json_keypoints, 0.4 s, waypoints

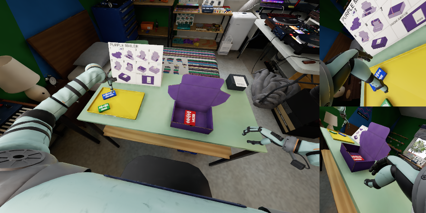R 334 -366 133, 3 47 -88, 83 48 29, 23, tips 13 21 104, 18 58 105, 4 57 105. L 558 424 133, 0 -1 -100, -93 -37 0, 81, tips 12 10 103, 18 -89 104, 4 -89 105. Base. Head 10 52. Camera 93 13 640, 56 11 -82, 17 -98 -1
{"right": {"points": [330.1, -422.3, 239.1, 315.9, -376.2, 127.1, 351.5, -355.5, 139.4], "thumb": [12.8, 21.5, 104.2], "index": [17.8, 57.5, 105.1], "middle": [3.8, 56.7, 105.4]}, "left": {"points": [557.7, 425.0, 252.9, 511.0, 405.5, 133.0, 604.4, 442.8, 132.7], "thumb": [12.5, 10.3, 103.3], "index": [17.5, -89.1, 104.0], "middle": [3.7, -89.1, 105.5]}, "base": [0.0, 0.0, 0.000], "head": [0.176, 0.906]}

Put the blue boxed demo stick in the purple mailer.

{"right": {"points": [330.1, -422.1, 239.2, 315.8, -376.0, 127.2, 351.6, -355.2, 139.5], "thumb": [12.6, 20.9, 104.2], "index": [18.6, 57.1, 105.1], "middle": [3.8, 56.9, 105.4]}, "left": {"points": [567.6, 500.0, 252.8, 527.3, 469.9, 132.9, 606.9, 531.4, 132.8], "thumb": [12.4, 9.7, 104.1], "index": [17.5, -89.4, 104.8], "middle": [3.8, -89.3, 105.4]}}
